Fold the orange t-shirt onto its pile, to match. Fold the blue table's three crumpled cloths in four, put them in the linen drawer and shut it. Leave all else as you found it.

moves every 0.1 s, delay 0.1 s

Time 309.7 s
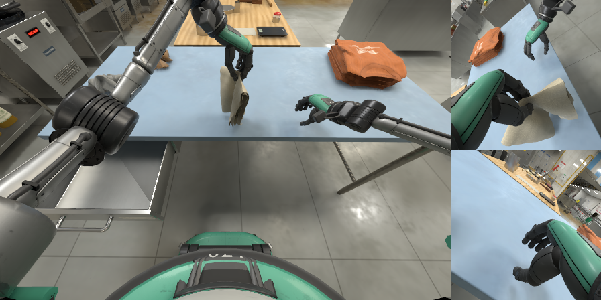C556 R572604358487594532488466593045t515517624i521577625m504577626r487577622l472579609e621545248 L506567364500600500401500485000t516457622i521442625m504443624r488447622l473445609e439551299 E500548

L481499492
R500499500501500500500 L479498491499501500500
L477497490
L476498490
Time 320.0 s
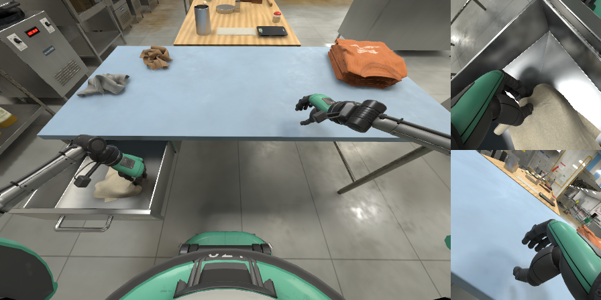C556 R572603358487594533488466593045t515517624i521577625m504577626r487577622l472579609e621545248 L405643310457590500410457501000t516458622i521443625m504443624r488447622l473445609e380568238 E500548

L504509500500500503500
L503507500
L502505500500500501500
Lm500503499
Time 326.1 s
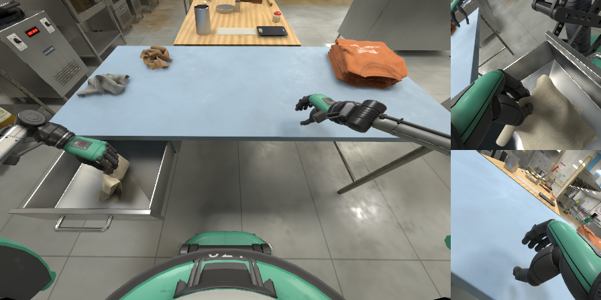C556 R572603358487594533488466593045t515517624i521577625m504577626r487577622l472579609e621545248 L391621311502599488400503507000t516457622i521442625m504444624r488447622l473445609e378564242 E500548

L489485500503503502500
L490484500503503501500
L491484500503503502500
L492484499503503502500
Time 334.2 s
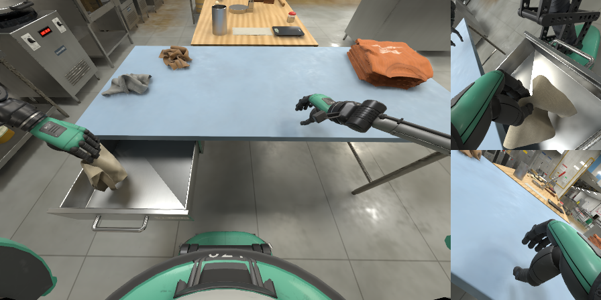C556 R572603358487594533488466593045t515517624i521577625m504577626r487577622l472579609e621545248 L390603312495600501403495523000t516457622i521442625m504444624r488447622l473445609e374555239 E500548

L526500499500503499500
L527499499500504499500
L529499499500504499500
L530500499499504499500
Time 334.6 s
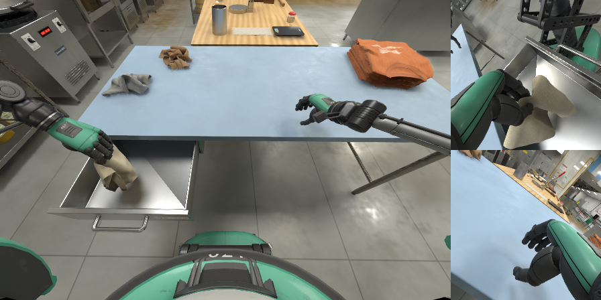C556 R572603358487594533488466593045t515517624i521577625m504577626r487577622l472579609e621545248 L401603312495600501404495529000t516457622i521442625m504444624r488447622l473445609e375558240 E500548

L531500499499504499500
L532500499500504499500
L532500498500504498500
L532500498500504498500
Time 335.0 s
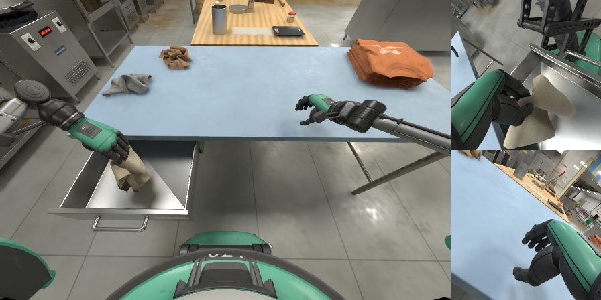C556 R572603358487594533488466593045t515517624i521577625m504577626r487577622l472579609e621544248 L415603311496600501406496534000t516457622i521442625m504444624r488447622l473445609e377562243 E500548

L531499499500504499500
L530500499500504499500
L529500499500504499500
L528500499500504499500
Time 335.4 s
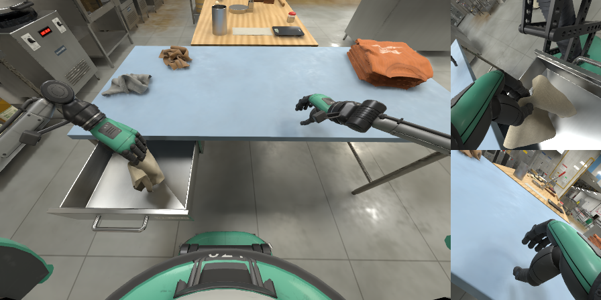C556 R572603358487594533488466593045t515517624i521577625m504577626r487577622l472579609e621544248 L428603311498600500408498540000t516457622i521442625m504444624r488447622l473445609e381567247 E500548

L526499499500503499500
L525500499500503499500
L522500499500503499500
L520500499500503499500
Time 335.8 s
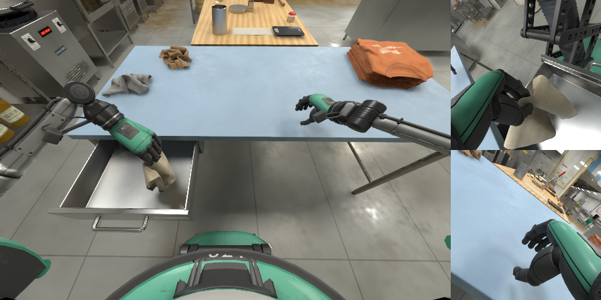C556 R572603358487594533488466593045t515517624i521577625m504577626r487577622l472579609e621545248 L438603310499600500410499544000t516457622i521442625m504444624r488447622l473445609e384570251 E500548

L517499499500502499500
L514499499500502499500
L510499500
L507500500
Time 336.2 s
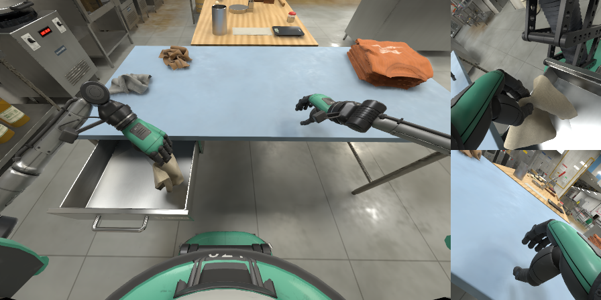C556 R572603358487594533488466593045t515517624i521577625m504577626r487577622l472579609e621544248 L446603310500600500412500547000t516457622i521442625m504444624r488447622l473445609e388573254 E500548

L503503499
L499505499500501499500
L497506499
L496506500
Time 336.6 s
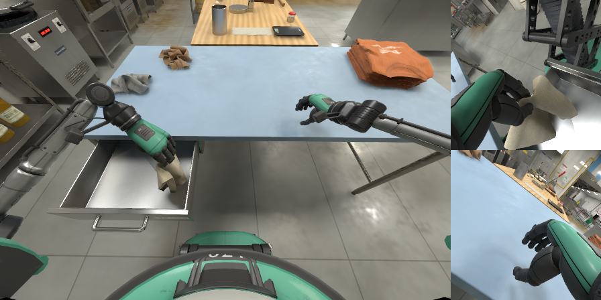C556 R572603358487594533488466593045t515517624i521577625m504577626r487577622l472579609e621544248 L447604310500600500412500548000t516457622i521442625m504444624r488447622l473445609e388574254 E500548

L495507500500501500500
L494508500
L493509500500501499500
L492508500
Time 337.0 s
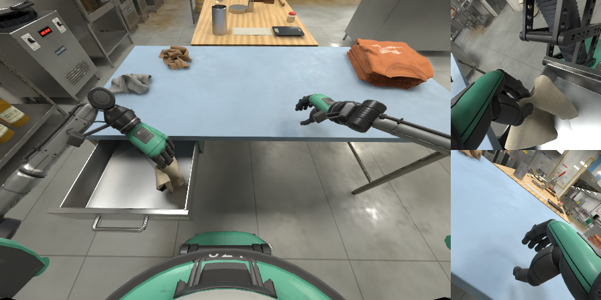C556 R572603358487594533488466593045t515517624i521577625m504577626r487577622l472579609e621544248 L444608310501600500413501549000t516457622i521442625m504444624r488447622l473445609e388574252 E500548

L490506499500500499500
L489505500500500498500
L487505500501501498500
L485505500501501498500
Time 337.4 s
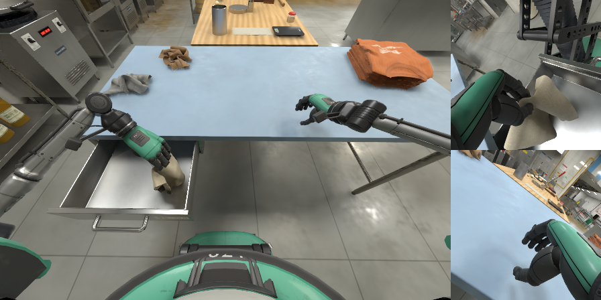C556 R572603358487594533488466593045t515517624i521577625m504577626r487577622l472579609e621545248 L440611310504600500413503549000t516457622i521442625m504444624r488447622l473445609e386573250 E500548

L484505500500501498500
L483505500500501498500
L482505500501500498500
L482506499501500498500
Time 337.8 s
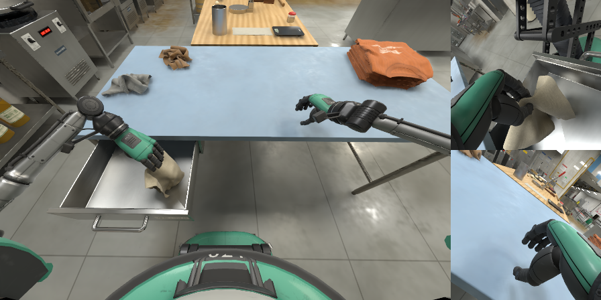C556 R572603358487594533488466593045t515517624i521577625m504577626r487577622l472579609e621545248 L434613310506600501414505551000t516457622i521442625m504444624r488447622l473445609e384572248 E500548

L482506499500501498500
L482506500500501498500
L483506500501500498500
L483506500501500498500
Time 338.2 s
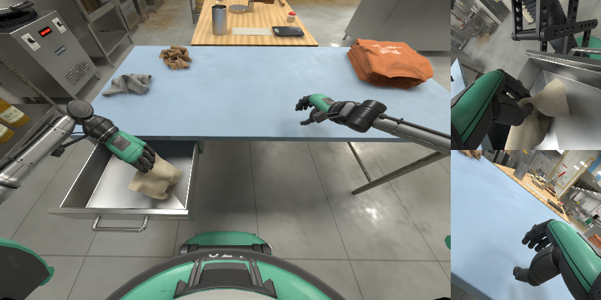C556 R572603358487594533488466593045t515517624i521577625m504577626r487577622l472579609e621545248 L426616310510599502414508551000t516457622i521442625m504444624r488447622l473445609e382570245 E500548

L482507500501500497500
L482507500
L482507500500500498500
L483507500500500498500
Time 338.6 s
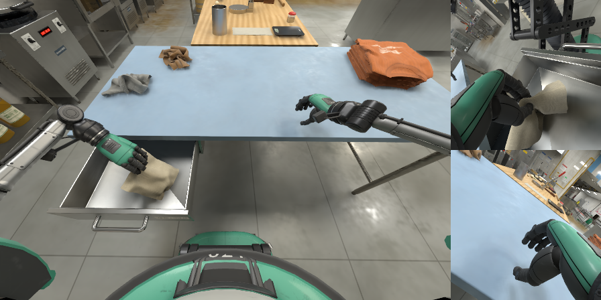C556 R572603358487594533488466593045t515517624i521577625m504577626r487577622l472579609e621545248 L419619310514599503415510551000t516457622i521442625m504444624r488447622l473445609e381569243 E500548

L484507500501500497500
L484507500
L484508500501500498500
L485508500501500498500
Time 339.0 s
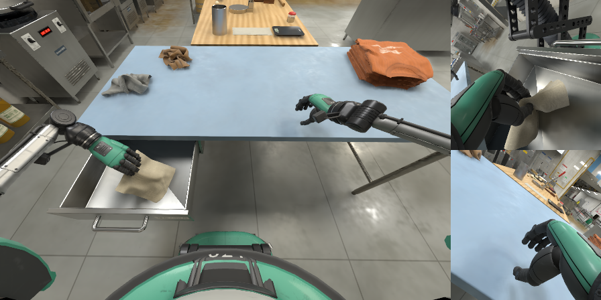C556 R572603358487594533488466593045t515517624i521577625m504577626r487577622l472579609e621544248 L412622310517598504415513551000t516457622i521442625m504444624r488447622l473445609e381569243 E500548

L486508500501501498500
L487508500501501498500
L488509500501500498500
L489509500501500498500
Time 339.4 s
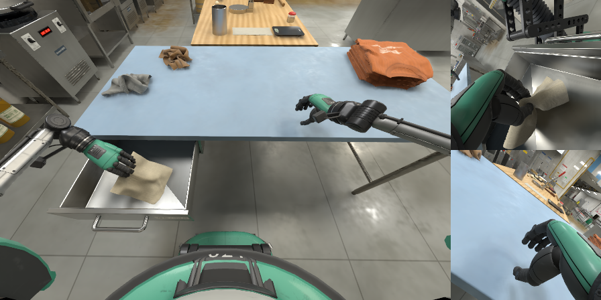C556 R572603358487594533488466593045t515517624i521577625m504577626r487577622l472579609e621545248 L406626310521598505416516552000t516457622i521442625m504444624r488447622l473445609e381570243 E500548

L490509500501500498500
L490508500501500498500
L491508500500500498500
L492507500500500498500
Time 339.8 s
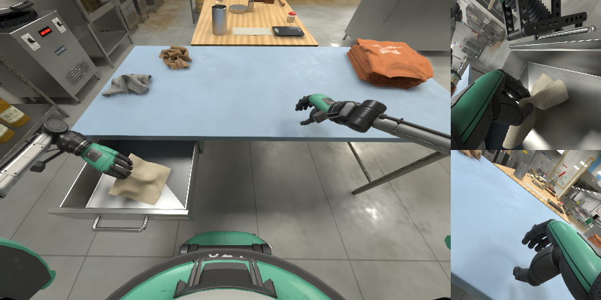C556 R572603358487594533488466593045t515517624i521577625m504577626r487577622l472579609e621545248 L402629310525597506416518552000t516457622i521442625m504444624r488447622l473445609e382571244 E500548

L493507500
L494506500501500499500
L495505500
L496504500
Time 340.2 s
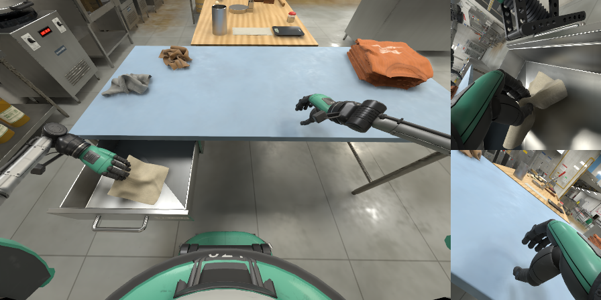C556 R572603358487594533488466593045t515517624i521577625m504577626r487577622l472579609e621544248 L399632310527596507417520552000t516457622i521442625m504444624r488447622l473445609e383571245 E500548

L498502500
hold
hold
L500500500500501499500
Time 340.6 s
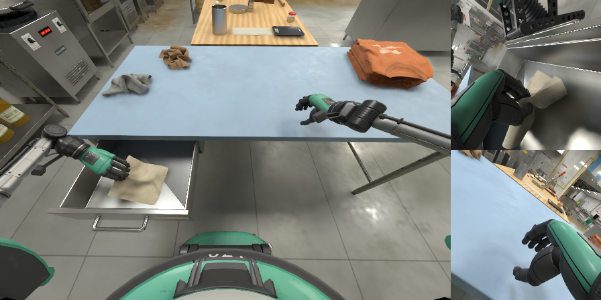C556 R572603358487594533488466593045t515517624i521577625m504577626r487577622l472579609e621545248 L398633310527596507417520552000t516457622i521442625m504444624r488447622l473445609e384572246 E500548

L499500500
L499501500500500500500
L498502500500499500500
L497504500
